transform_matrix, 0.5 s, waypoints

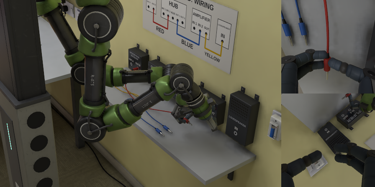R 410 -394 258, 72 22 -66, 23 82 53, 23, tips 0 -21 129, 12 19 131, -12 19 131. L 516 -142 54, -1 -5 -100, 98 -19 0, 3, tips 0 9 124, 12 -10 130, -12 -13 131. Base. Camera -520 -1276 1070, 50 71 -50, 82 -57 1
right matrix: -0.653 0.231 0.721 0.410 0.534 0.816 0.222 -0.394 -0.537 0.530 -0.656 0.258; gripper: 0.023; thumb: 0.000 -0.021 0.129; index: 0.012 0.019 0.131; middle: -0.012 0.019 0.131
left matrix: 0.190 0.982 -0.012 0.516 0.980 -0.191 -0.055 -0.142 -0.056 -0.002 -0.998 0.054; gripper: 0.003; thumb: 0.000 0.009 0.124; index: 0.012 -0.010 0.130; middle: -0.012 -0.013 0.131
base: 0.000 0.000 0.000

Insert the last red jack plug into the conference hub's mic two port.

right index: 0.012 0.020 0.131; middle: -0.012 0.020 0.131
left matrix: -0.288 0.944 -0.159 0.509 0.936 0.243 -0.254 -0.059 -0.202 -0.222 -0.954 0.087; gripper: 0.000; thumb: 0.000 -0.011 0.110; index: 0.012 0.009 0.117; middle: -0.012 0.009 0.116
